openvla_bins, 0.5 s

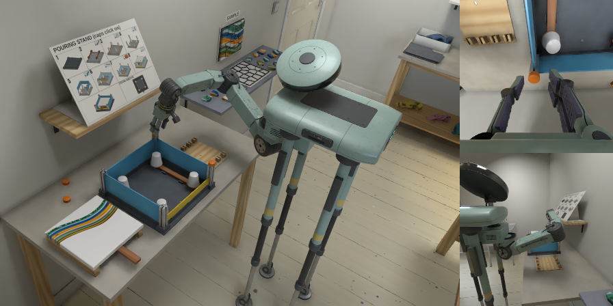R -318 -113 1800, -32 59 74, -61 47 -64, 46. Base. Camera 2085, 11 -78 -62

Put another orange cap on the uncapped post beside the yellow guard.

128 128 128 128 128 128 98 125 143 128
